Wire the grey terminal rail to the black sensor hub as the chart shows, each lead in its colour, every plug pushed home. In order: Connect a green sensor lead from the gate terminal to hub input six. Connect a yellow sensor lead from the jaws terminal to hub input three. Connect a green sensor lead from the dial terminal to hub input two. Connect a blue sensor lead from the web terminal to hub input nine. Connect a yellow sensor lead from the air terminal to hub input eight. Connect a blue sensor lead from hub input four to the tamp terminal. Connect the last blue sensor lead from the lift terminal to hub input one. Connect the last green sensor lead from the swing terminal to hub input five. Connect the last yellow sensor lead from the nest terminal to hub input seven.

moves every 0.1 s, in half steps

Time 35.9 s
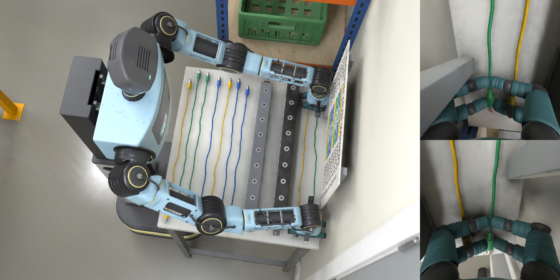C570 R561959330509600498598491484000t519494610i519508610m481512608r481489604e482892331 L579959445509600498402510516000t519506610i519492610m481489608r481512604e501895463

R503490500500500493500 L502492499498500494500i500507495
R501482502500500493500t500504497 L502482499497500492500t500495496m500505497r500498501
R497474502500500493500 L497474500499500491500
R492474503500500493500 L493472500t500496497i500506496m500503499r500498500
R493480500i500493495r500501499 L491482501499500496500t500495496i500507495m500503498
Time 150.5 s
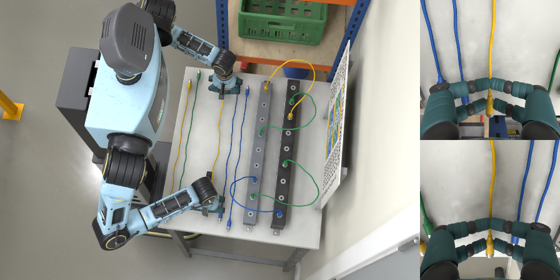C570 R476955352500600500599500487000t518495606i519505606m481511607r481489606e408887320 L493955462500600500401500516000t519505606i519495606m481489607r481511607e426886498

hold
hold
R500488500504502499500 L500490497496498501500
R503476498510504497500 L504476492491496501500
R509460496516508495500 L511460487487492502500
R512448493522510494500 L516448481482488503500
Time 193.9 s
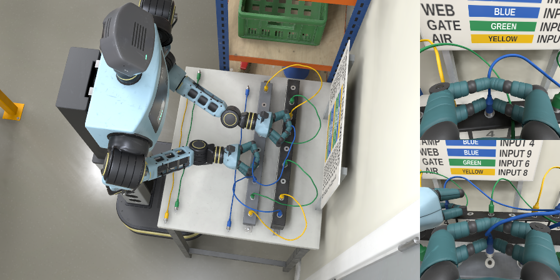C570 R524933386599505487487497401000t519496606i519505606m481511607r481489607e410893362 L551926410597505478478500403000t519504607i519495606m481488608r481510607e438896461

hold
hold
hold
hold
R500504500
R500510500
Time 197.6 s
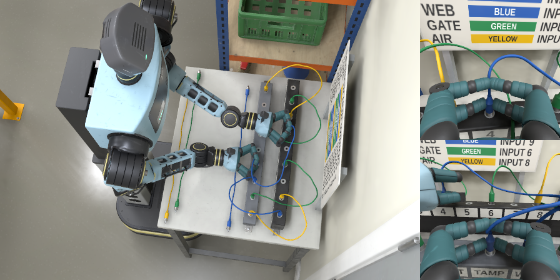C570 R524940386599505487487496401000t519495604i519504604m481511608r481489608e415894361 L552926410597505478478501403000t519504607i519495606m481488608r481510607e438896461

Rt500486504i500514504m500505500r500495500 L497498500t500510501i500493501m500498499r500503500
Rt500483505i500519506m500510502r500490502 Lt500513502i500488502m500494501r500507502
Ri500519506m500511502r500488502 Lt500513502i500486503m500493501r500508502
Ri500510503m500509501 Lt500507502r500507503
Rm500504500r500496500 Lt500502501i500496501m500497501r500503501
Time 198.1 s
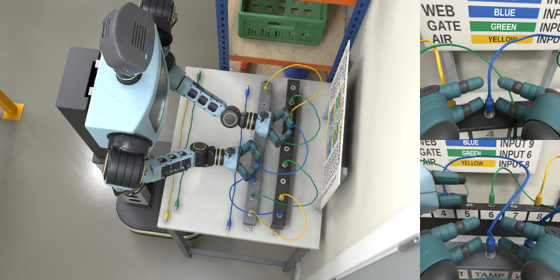C570 R524939386599505487487496401028t519478609i519522609m481521609r481479609e415894361 L551926410597505478478501403020t519519609i519482609m481482609r481518609e438896461

Rm500501500 Lm500500501
R490500500m500499500r500501500 L491498501r500499500
R480500503t500501500i500499500 L481494504m500501500
R466498505 L466492508
R456496505 L455490510
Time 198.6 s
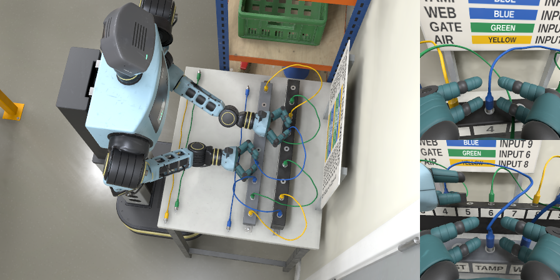C570 R521939386599505487487496401028t519478609i519522609m481522609r481478609e412894361 L549926411597505478478500403021t519518609i519481609m481482609r481518609e435896461

R455496506 L455488510
R459496505 L461488508
R472498503 L472492506
R486498501
hold
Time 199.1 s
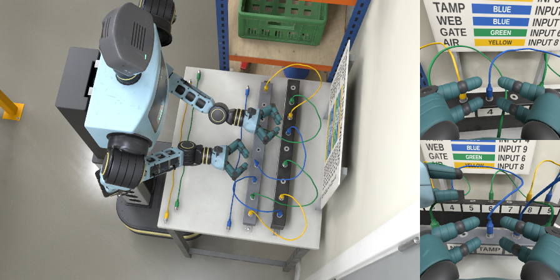C570 R514939387599505487487496401028t519478609i519522609m481522609r481478609e406892360 L541924412597505478478501403021t519518609i519481609m481482609r481518609e427894464

hold
hold
hold
R484496502 L485494503
R469490505500500503500 L468488506
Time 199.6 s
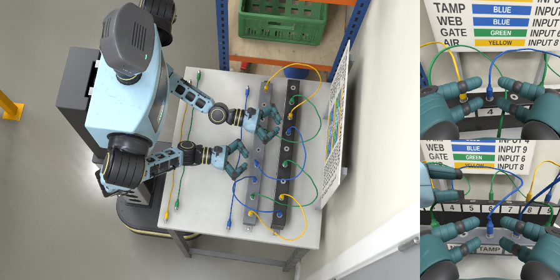C570 R513938387599505487487496401028t519478609i519522609m481522609r481478609e406892360 L541923413597505478478501403021t519518609i519481609m481482609r481518609e427894464

R451476508499500508500 L450472507501502502500
R445462506498498514500t500499500i500501500m500501500r500499500 L442460505504504502500t500501500i500499500m500498500r500502500
R447452492493492520500 L441456511509510506500
R457450475488482524500t500497500i500503500m500503500r500497500 L446462517516516508500t500504500i500496500m500496500r500504500
R469458458485474523500 L456476525521520512500i500497500
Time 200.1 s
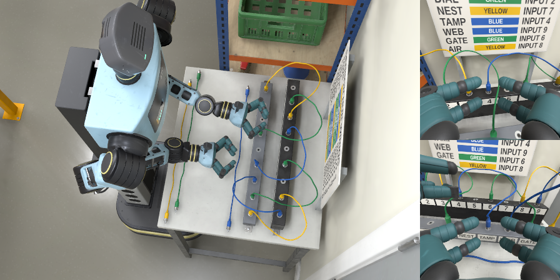C570 R502931387598517491493491401030t519477609i519523609m481523609r481477609e389884361 L528916415596510472472505404023t519520610i519480609m481480609r481520609e412888465

R478466446483468520500t500497501i500503501m500503501r500497501 L462492530524522512500t500505500i500495500m500495500r500505500
R485474442482466516500 L468506534525524514500
R488478439481464514500t500498502i500503502m500503502r500497502 L471512536525524514500t500504501i500496501m500496501r500504501
R491482440481464514500t500498502i500502502 L474516536526522516500
R492486441482464516500t500497503i500503503m500503503r500497503 L475518538529522516500t500503502i500497502m500497502r500503502
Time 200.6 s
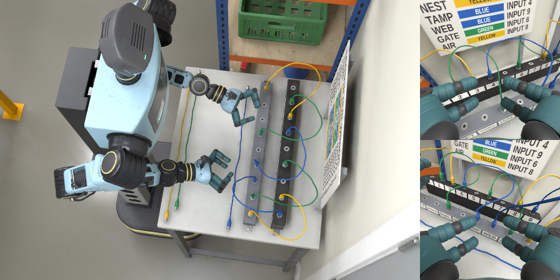C570 R498925374594532514522478405037t519473611i519526611m481526611r481473611e378875353 L521917422587527459454519413035t519526610i519475610m481475610r481525610e402881466

R493490443481464519500t500498502m500502502r500498502 L478520538527524517500i500498502
R496494446482466523500t500496503i500504504m500504504r500496504 L481520539527526520500t500502502i500497503m500497502r500503502
R496498451483468525500 L485520538525526524500m500498502r500502502e506506505
R497502455483470527500t500495504i500505504m500505504r500495504 L488520538526526526500t500504504i500495504m500495504r500505504
R499506461483470527500m500504503r500496503 L490520534526526526500t500504503
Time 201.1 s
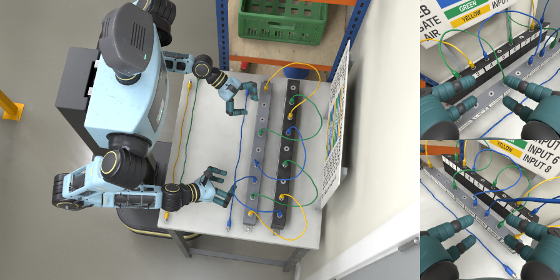C570 R496924363580550533551472419047t519468615i519531615m481531615r481469615e379876346 L516922431572550451434527430042t519529613i519471613m481471613r481529613e402881468

R500510463483472527500t500495504i500505504m500505504r500495504 L494520532526526526500t500506504i500494504m500494504r500506504
R501512467481474529500t500497502 L495520531526526526500m500496503r500504503
R500514470480476530500t500496503i500505503m500504503r500496503 L497520530526526526500t500505504i500495504m500495504r500505504
R501514474480476530500i500503502m500503502r500497502 L497518530528526524500i500496503m500496503r500504503
R500514476480476530500t500497504i500503504m500503504r500497504 L497518527528526524500t500504504i500496504m500496504r500504504
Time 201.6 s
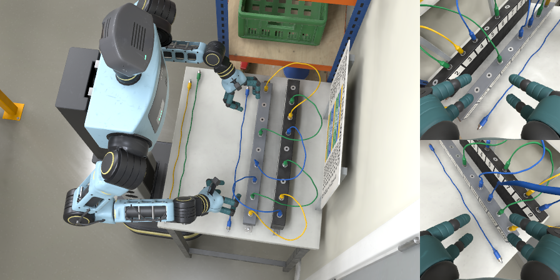C570 R495927356559571538572475435059t519462620i519538620m481537620r481463620e387881335 L514927437549572451416524451056t519536619i519464618m481464618r481536618e411887476

R501514477478478528500 L497518527529526523500i500497503m500497503r500503503
R501516477478478528500t500498504i500502504m500503504r500497504 L496518525528526522500t500503504i500497505m500497505r500503505
R500518480477478526500i500502503m500502503r500498503 L496520525530526520500
R499520481474476526500t500498504i500502504m500502504r500498504 L496520525531526519500t500502505i500497505m500497505r500503505
R496522481473478524500 L494522526531528519500
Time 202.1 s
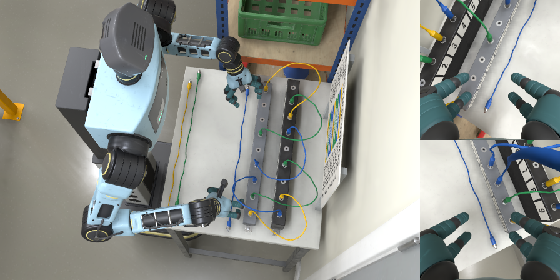C570 R495932350535588533587483454066t519459625i519541625m481541625r481459625e400885325 L512932443527589462405518475065t519541624i519460624m481460624r481540624e424891484

R494524482473478524500t500498504i500502504m500502504r500498504 L494524526532528516500t500502505i500498505m500498505r500502505
R493526480472478523500 L493528528531528515500
R491530481472476523500t500498503i500502504m500502504r500498504 L491530529532528514500t500502504i500498504m500498504r500502504
R490534483471478521500t500499502 L488534528532526514500
R488538484473478520500t500499502i500501502m500501502r500499502 L486538528531526512500t500501502i500498502m500498502
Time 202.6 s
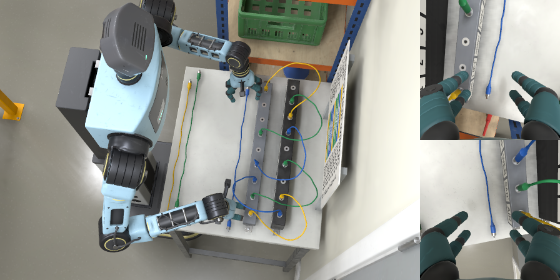C570 R493939346513598516596491473072t519456630i519544630m481544630r481456630e411887319 L511939450510598482401510500071t519544630i519456630m481456630r481544630e435892490

R485542486474482519500 L483542525528522512500r500501501
R483544490479486515500 L482544523524518510500
R482540493484490512500 L483540517518512507500
R486534498489494508500 L485534511512508506500
R490520500 L489520505
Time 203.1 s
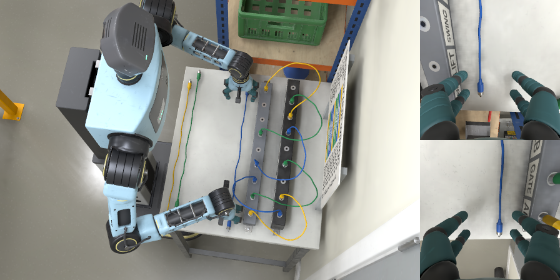C570 R490948343500600501599500484073t519456631i519544631m481544631r481456631e417888318 L507948455501600499401502515073t519544631i519455631m481455631r481545631e439891492

hold
R497502500
hold
hold
R498510501 L497512500
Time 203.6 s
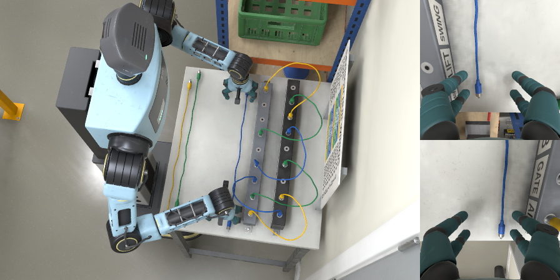C570 R489950343500600500599500485073t519456631i519544631m481544631r481456631e417888318 L507950455501600500401501515073t519544631i519455631m481455631r481545631e439891492

R497520502499500498500 L497522500498502501500
R498526504 L499528498
R497524502t500502497i500498497m500498497r500502497 L499524498t500498497i500503497m500502497r500498497
R498516501t500504500i500493500m500493500r500507500 L497516500500500500500t500496500i500507500m500507500r500493500
R496508501t500502497i500497495m500497495r500503495 Lt500499497i500503495m500504495r500496495
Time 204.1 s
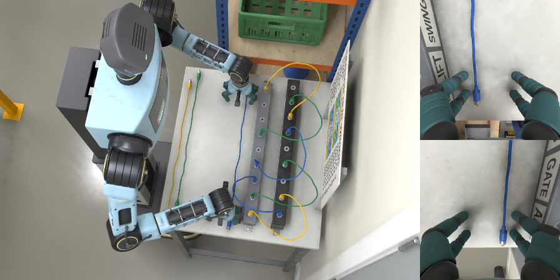C570 R489954343500600500599500485069t519457630i519542629m481542629r481458629e417889320 L507955455500600499401500516068t519542630i519458630m481457629r481543629e440892491

Rt500504499i500495500m500495500r500505500 L496502501t500497499i500505500m500506500r500495500
R496504501t500511498i500485498m500485498r500515498 L496504501t500488499i500518498m500519498r500482498
Rt500521496i500470493m500470493r500530493 L496504501t500475494i500535490m500535490r500465490
R497504500t500523494i500467489m500467489r500533489 L496506501t500467488i500546478m500547478r500454478
R497506500t500525489i500464480m500464480r500537480 L498508501i500534481m500535481r500466481
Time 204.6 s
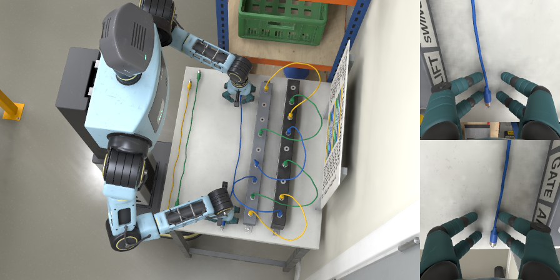C570 R489955343500600500599500485023t519477626i519516624m481516624r481483624e417889320 L506955455500600499401500516013t519519624i519489622m481489622r481511622e439892491

R498506501t500513492i500481487m500481487r500519487 L498506501t500490491i500514486m500515486r500485486
R497508500t500486496i500520493m500518491r500482491 L497508500t500514493i500473497m500479489r500521489
R496510501t500497493i500513497m500509490r500491490 L496510501t500506494i500488498m500490489r500510489
R497510500t500496491i500515496m500511487r500489487 L498508501t500505492i500485497m500490485r500510486
R498508501t500495493i500513498m500510496r500490496 L498506501t500497495i500498497m500502494r500498495
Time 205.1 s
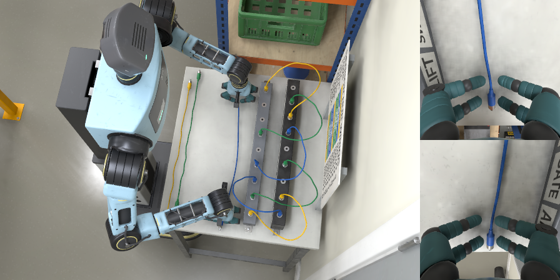C570 R488957343500600500599500485016t519482614i519515612m481518610r481482610e417889320 L506957455500600499401500516016t519518612i519486612m481480610r481520609e439892491

R498506501t500491498i500513500m500509501r500490501 L498506501t500508498i500488499m500494500r500506500
R498506501t500497498i500505499m500502502r500497502 L497506500t500506499i500492499m500497503r500504503
Rt500498499i500503499m500502502r500498502 Lt500508500i500491500m500494503r500506503
R497502500t500500498i500500498m500500499r500501500 L498504501t500502499i500497499m500498501r500502501
R497502500t500502498i500497497m500497498r500504498 L498504501t500501500
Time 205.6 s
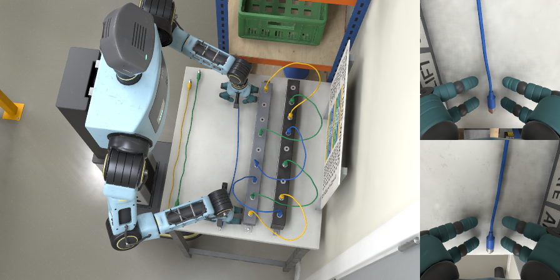C570 R488958343500600500599500485033t519475610i519525610m481525610r481475610e417889320 L506959455500600499401500516033t519525610i519476610m481475609r481525610e439892491

Rt500502499i500498499m500498499r500502499 Lm500501500
R498502501t500503499i500496498m500494498r500505498 L500502500t500497499i500504498m500505498r500496498
R500502500t500500501i500500501m500500501r500500501 Lt500499500i500501500m500501500r500499500
Rt500501500i500499500m500499500r500502500 Lt500495498i500507497m500507497r500493497
R500500500t500504498i500495498m500496498r500505498 L500500500t500497500i500502500m500501500r500498500
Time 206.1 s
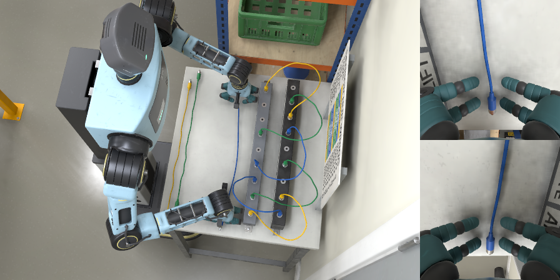C570 R488959343500600500599500485028t519478609i519522609m481521609r481478609e417889320 L506959455500600499401500516028t519523609i519478609m481478608r481522609e439892491

Rt500502499i500498499m500498499r500502499 Lt500495498i500506497m500506497r500493497
Rt500504499i500495498m500494498r500505498 Lt500500501i500500501m500500501r500500501
R500500500t500500501i500499501m500499501r500501501 Lt500497499i500504499m500505499r500495499
Rt500503499i500494498m500495498r500506498 L500498500t500501501i500499502m500498502r500501502
Rt500501500i500499500m500499500r500501500 Lt500497499i500504499m500503499r500496499
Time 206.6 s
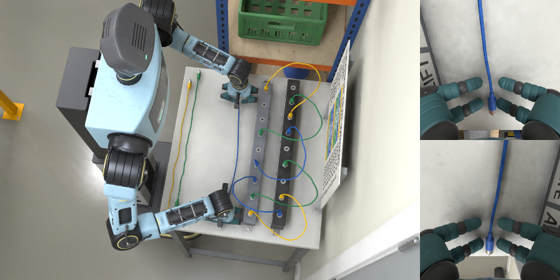C570 R489959343500600500599500485020t519481608i519517607m481517607r481483608e417889320 L506959455500600499401500516020t519519608i519482608m481483607r481517608e439892491

Rt500500501i500501502m500502502r500498502 Lt500500501i500499501m500499501r500501501
Li500499501m500499501r500501501
Rr500497502
hold
Ri500501500
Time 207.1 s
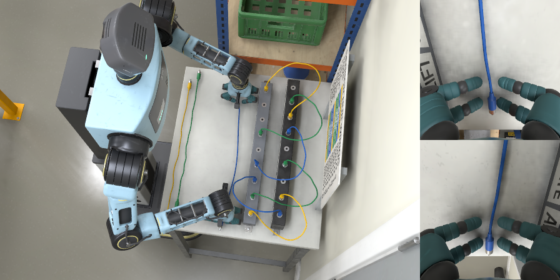C570 R489959343500600500599500485021t519481609i519518609m481518609r481482609e417889320 L506959455500600499401500516020t519518609i519482609m481482609r481518609e439892490

R500500500500502500500 L498502501500496500500
R500504500500504500500 L497504500502492499500
R498506501500504500500 L497508500502488499500
R500506503500504500500 L496508498500486500500
R500506503500504500500 L496508498500488500500
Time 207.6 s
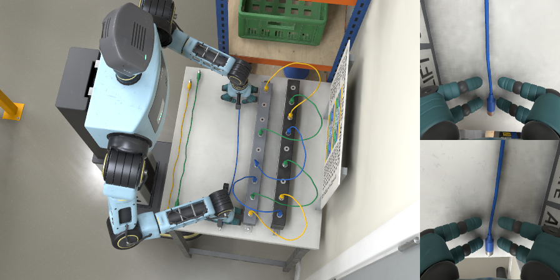C570 R489960343500600500598500482021t519481609i519518609m481518609r481482609e417889321 L506960455500600500400500509020t519518608i519482608m481482608r481518608e439892489

Lr500501501
R498506501 Lm500500501
Rt500504501i500496501m500495501r500504501 Lt500496501i500504501m500504501r500496501
hold
Rt500504501i500495501r500504501 Lt500496501i500504501m500504501r500496501
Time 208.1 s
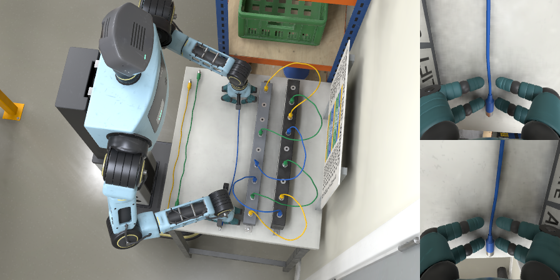C570 R489960343500600500598500481014t519485609i519515609m481515609r481485609e417890321 L506960455500600500400500507013t519514608i519485608m481485608r481514608e439893489

Rt500505500i500495500m500495500r500505500 Lt500496501i500504501m500504501r500496501
Rt500505500i500495500m500495500r500505500 Lt500496501i500504501m500504501r500496501
Rt500505500i500495500m500501500r500499500 Lt500496501i500504501m500499501r500501501
Rt500504500i500495500m500501500 Lt500496501i500504501
Rt500504500i500495500 Lt500495500i500505500
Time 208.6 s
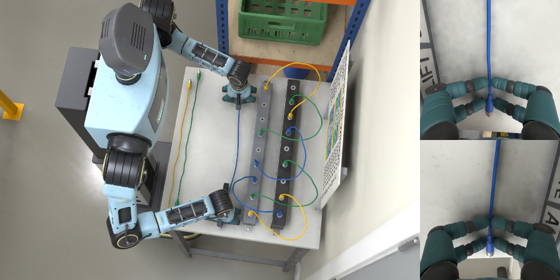C570 R489960343500600500598500481001t519492608i519509608m481513608r481486608e417890321 L506960455500600500400500507001t519508609i519491609m481486608r481513608e438893489

Rt500504501i500496501 Lt500496501
Rt500502501i500498501 Lt500495501i500505501
Rt500505496i500491494m500491495r500509495 Lt500495496i500509494m500509495r500491495
Rt500511490i500483485m500482486r500518486 Lt500490490i500517485m500518486r500482486
Rt500514485i500478477m500478479r500522479 Lt500485485i500522476m500523478r500477478
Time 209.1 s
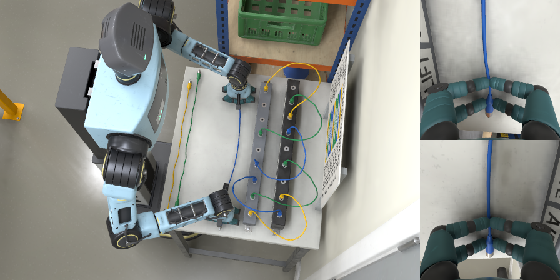C570 R489960343500600500598500481000t519494607i519506607m481511607r481488607e417890321 L506960455500600500400500507000t519505607i519494607m481488607r481511607e438893489

Rt500513487i500480479r500521480 Lt500486487i500521479m500521480r500479480
R498498501t500512489i500482481m500480481r500520481 L500500500t500488489i500519481
R500490503i500482482r500520482 L500492500
R500482503 L499484498
R500474503 L498474497
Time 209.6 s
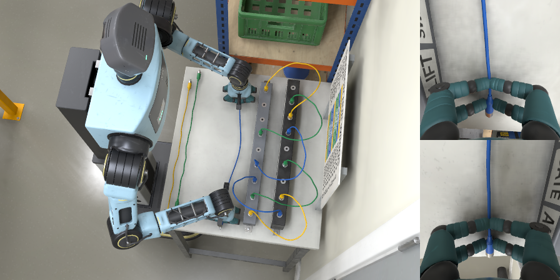C570 R489958344500600500598500481000t519495606i519505606m481510607r481488607e417890321 L506959454500600500400500507000t519504606i519495607m481489607r481510607e438893489

R498472504 L498472497
R498474504 L498474497
R498480504 L498480497
hold
hold
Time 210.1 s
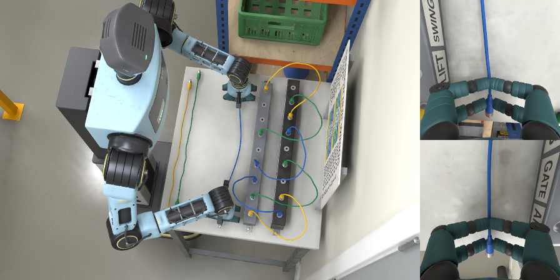C570 R489954344500600500598500481000t519495606i519505606m481510607r481488607e417889321 L506954454500600500400500507000t519504606i519495607m481489607r481510607e438892489

L498500501
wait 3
R499486498504502499500 L499490498496496498500
R499470496510504497500 L499478498492492496500
R502452493518508497500 L499462496487486492500
R505438494524512495500 L498450494482482489500
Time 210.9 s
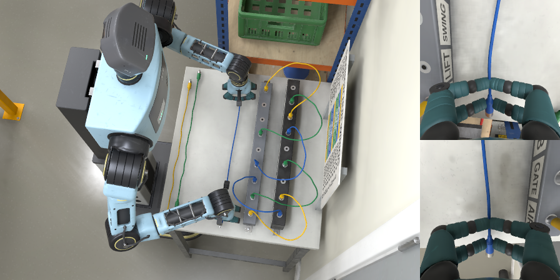C570 R489949344501600505598500479000t519495606i519505606m481510607r481488607e415888319 L506951453502600496400503502000t519504606i519495607m481489607r481510607e436892489

R508426497527514493500 L500442493477478485500
R511422502526516491500 L504438492471476484500
R515424507525518490500 L507438492471474484500
R517428513522518489500 L509440496470472482500
R519436519518518487500 L510446497470472482500
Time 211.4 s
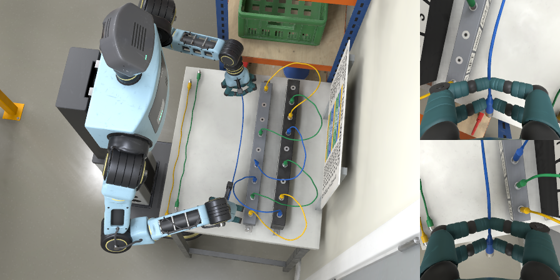C570 R493932345511597524594498466000t519495606i519505606m481510607r481488607e412887318 L508937451517596477403513481000t519504606i519495607m481489607r481510607e426890489

R522442524515518487500 L512450496470472482500
R523448528512518486500 L513454498470472482500
R524454532509518486500 L515458497470472482500
R524460537505518486500 L514462499471472481500
R528464542503518488500 L517464500472472478500
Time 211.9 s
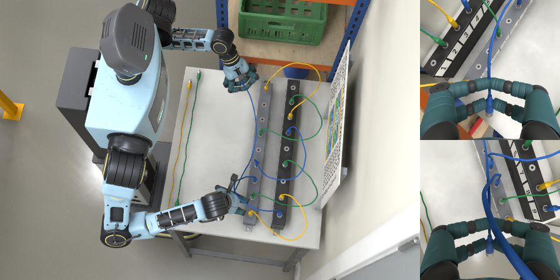C570 R498921351525592530588492453000t519495606i519505606m481510607r481488607e412889323 L512926450536585461412518457000t519504606i519495607m481489607r481510607e417888484

R529468543501518487500 L517468500472470478500
R529472546501518487500 L518470501474472477500
R529476550498516487500 L518474501474472477500
R529478553498516487500 L520476503475472476500
R531480559498516487500 L521476505474472474500
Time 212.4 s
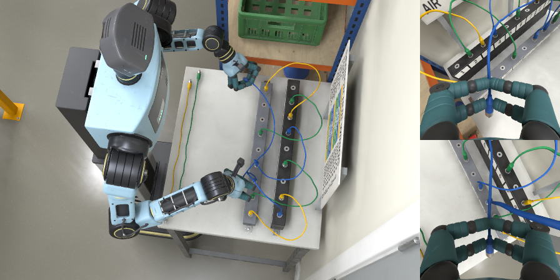C570 R506915362537590525579483441000t519495606i519505606m481510607r481488607e417893330 L517919450559567455427520434000t519504606i519495607m481489607r481510607e408885476

R532482564501516484500 L522476504476472473500
R533484572503514483500 L527476503477472472500e479488458
R535486578507512480500 L532476504476474470500e489494464
R536490590514510478500 L538476505476476470500e497500475
R536494600518508474500 L541478505476478470500
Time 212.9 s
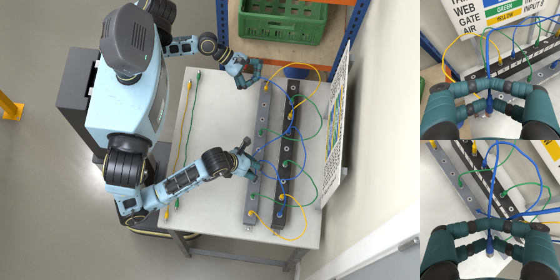C570 R514911379551583523569476432000t519495606i519505606m481510607r481488607e421896340 L524913451580544459447519417000t519504606i519495607m481489607r481510607e404883468

R533498610524504472500 L546480506478480474500
R530502612529500469500 L547482507481484477500
R526508607532498469500 L547486507483490480500
R521512601534494468500 L547490507485494483500
R518514596535492470500 L546492506487498489500
